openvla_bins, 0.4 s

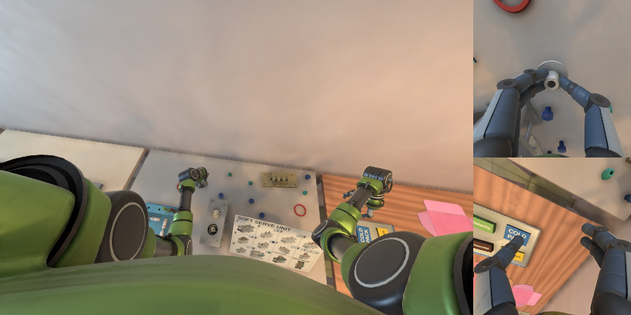R 604 248 811, 0 51 86, -35 -81 47, 90, tips 0 -55 146, 12 53 147, -12 53 147. L -215 160 1013, -5 51 86, 52 -72 46, 15, tips 0 18 145, 12 -14 146, -12 -15 147. Base. Camera 1021, 0 -51 -86

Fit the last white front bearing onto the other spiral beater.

128 128 128 128 128 128 183 128 128 128 128 128 128 128 128 128 144 172 55 121 125 153 1 128 125 126 128 130 126 128 130 126 128 128 128
